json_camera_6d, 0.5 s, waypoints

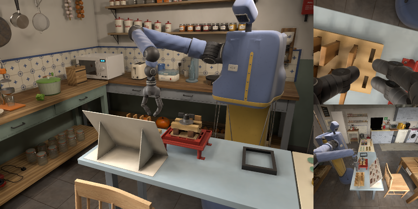R -26 49 1461, 4 95 32, 96 5 -26, 18, tips 0 -21 177, 15 19 178, -15 19 178. Base. Camera 1520, -3 -94 -33
{"arm": {"position": [-0.026, 0.049, 1.461], "rotation": [0.265, -0.319, 0.910, 0.964, 0.052, -0.262], "gripper": 0.018, "thumb": [0.000, -0.021, 0.177], "index": [0.015, 0.019, 0.178], "middle": [-0.015, 0.019, 0.178]}, "base": [0.000, 0.000, 0.000]}

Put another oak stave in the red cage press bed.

{"arm": {"position": [-0.054, 0.078, 1.487], "rotation": [0.420, -0.301, 0.856, 0.907, 0.116, -0.404], "gripper": 0.018, "thumb": [0.000, -0.021, 0.177], "index": [0.015, 0.019, 0.178], "middle": [-0.015, 0.019, 0.178]}, "base": [0.000, 0.000, 0.000]}
